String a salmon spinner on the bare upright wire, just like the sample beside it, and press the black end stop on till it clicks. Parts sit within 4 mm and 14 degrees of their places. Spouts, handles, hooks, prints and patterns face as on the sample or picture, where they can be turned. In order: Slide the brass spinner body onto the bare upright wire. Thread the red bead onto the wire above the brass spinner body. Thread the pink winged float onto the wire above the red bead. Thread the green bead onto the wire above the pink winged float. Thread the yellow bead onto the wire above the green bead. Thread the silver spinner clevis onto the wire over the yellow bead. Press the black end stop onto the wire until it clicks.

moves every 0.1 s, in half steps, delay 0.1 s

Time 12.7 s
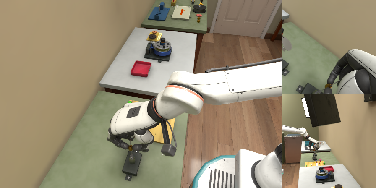C545 R489639324500600500403500524002t524549655i526581657m509563596r486559585l470557577e624557318

R501542502
R502530501
R502516501
hold
hold
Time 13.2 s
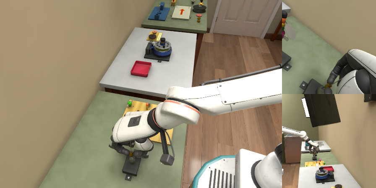C545 R489646324500600500403500524002t524549655i526581657m509563596r486559585l470557577e623557319

hold
R502500501t500502499i500499499
R502502501t500499500i500499500
Ri500501500
R500502500t500498500i500502500
R502500501t500498500i500503500
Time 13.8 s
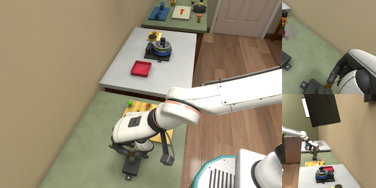C545 R489646324500600500403500524003t524548655i526581657m509563596r486559585l470557577e623557319

R502494501t500497500i499503500
R501482502t500494500i499507500m500500503r500500503l500499502
R499466502t500497500r500498504l501498504
R500440500m500500503r500497505l501498504
R501420502500498500500m500500503r500498504l501499504
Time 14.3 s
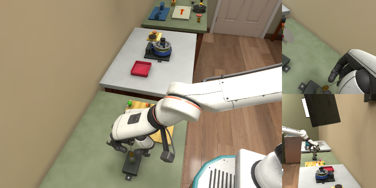C545 R489641324500600500403500524012t524543655i525589657m509563598r486558588l470556580e623557319

R502408513500492500500m500500503r500500503
R502416528500484500500m500500503r500500503l500500502
R504462559498478499500m499500503r500501502l500500502
R507518585499474498500m499500503r500500502
R507552598499472498500
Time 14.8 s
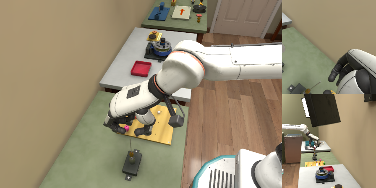C545 R489626336500600500400500509012t524543655i525590657m509562603r486557593l470555584e624557319

R508558596500472500500m500500502
R506560593499472502500
R507560591499472502500
R508560590500474500500m500500501
R508562588502476501500
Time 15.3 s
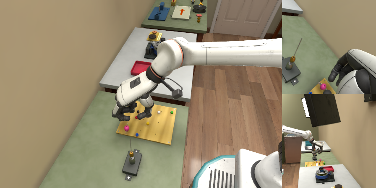C545 R491642361500600499402500482012t524543655i525590657m509562605r486557594l470555585e612559327

R507564577502482501500
R505560562502490501500
R505548535500496500500
R502534513
R501518502502500501500
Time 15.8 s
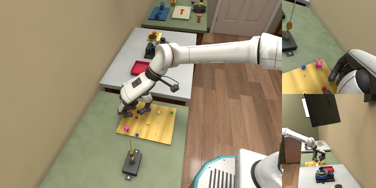C545 R491656375500600499404500473012t524543655i525590657m509562605r486557594l470555585e604562335

hold
R502498499
hold
hold
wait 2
R501496498
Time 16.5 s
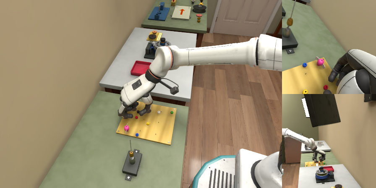C545 R491658375500600500404500473012t524543655i525590657m509562605r486557594l470555585e604563335

hold
hold
hold
R502504499t500505500i500494500
R503508497
R501512496
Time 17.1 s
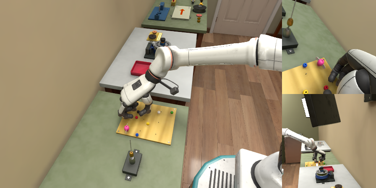C545 R491659374500600500404500473007t524546655i525586657m509562605r486557594l470555585e604563335

R501510498t501503500i501494500
R502508501i501494500
Rt500502500i501494500
R502500501t500503499i501494499
Rt500504499i501494499
